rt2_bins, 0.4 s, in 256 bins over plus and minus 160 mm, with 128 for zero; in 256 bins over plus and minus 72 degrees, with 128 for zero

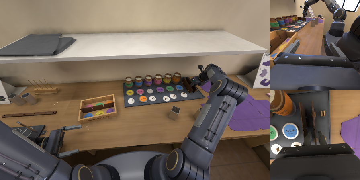R 588 -582 50, 34 0 -94, 0 -100 0, 24. L 254 257 105, 12 -98 -14, -99 -12 0, 110. Base. Head -8 46. Camera 52 -11 635, 68 -9 -73, -13 -99 0

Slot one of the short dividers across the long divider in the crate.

0 128 129 129 128 128 128 255 128 128 128 128 128 128 0 128 128 128 128 128
